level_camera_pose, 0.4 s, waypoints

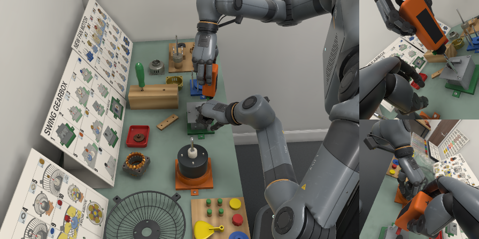R 53 676 880, 3 100 -1, -33 0 -95, 36, tips 19 20 124, 26 72 125, 6 72 125, -14 43 56. L 45 783 775, -25 95 19, 77 32 -56, 9, tips 17 -29 124, 25 -64 125, 6 -44 75, -13 -40 67. Base. Camera 933, -4 70 71, 100 6 0
R513669470503600499467500405036t500500500i500500500m500500500r500500500 L511696444475595519577532444009t500500500i500500500m500500500r500500500 B500500500

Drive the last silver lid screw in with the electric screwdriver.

R514671469503600499467500405021t503534489i499483495m500483494 L511696444474595519577532444009r500500499
